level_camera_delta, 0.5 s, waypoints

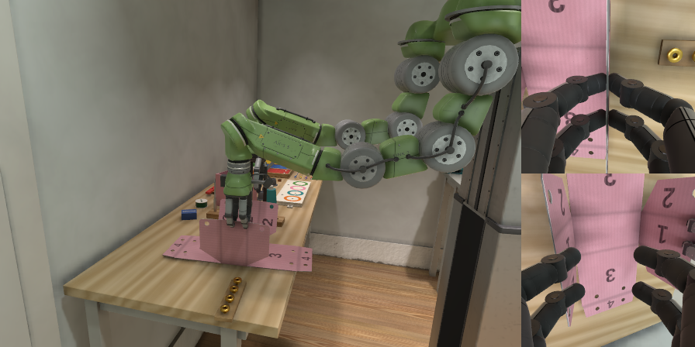R -21 308 1026, -8 89 -44, -13 -45 -89, 45, tips 18 -31 146, 18 30 147, -18 30 147, -18 -30 146. L -50 357 844, 1 100 7, -18 7 -98, 0, tips 19 5 145, 18 -6 146, -18 -6 145, -18 5 145. Base. Camera 487, 1 25 97, 100 -2 0

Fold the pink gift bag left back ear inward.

R432524438485498514501i500500500m500500500r500500500 L530507517492498501500t500471480i500541468m500539469r500461469 B500500500
